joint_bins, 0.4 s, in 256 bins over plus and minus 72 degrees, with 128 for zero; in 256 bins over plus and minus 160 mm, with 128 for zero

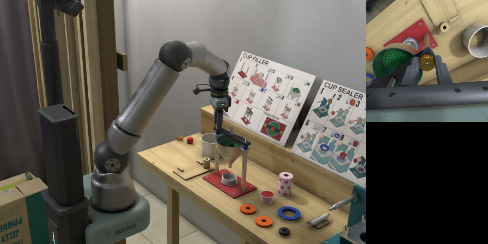R joints 27 30 46 99 -24 62 -126, 545 68 228, 0 0 -100, 45 89 0, 27. Torso joints 503. Camera -679 -1346 1075, 55 73 -41, 80 -60 0

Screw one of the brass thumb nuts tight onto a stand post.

115 123 109 128 139 125 198 0 128
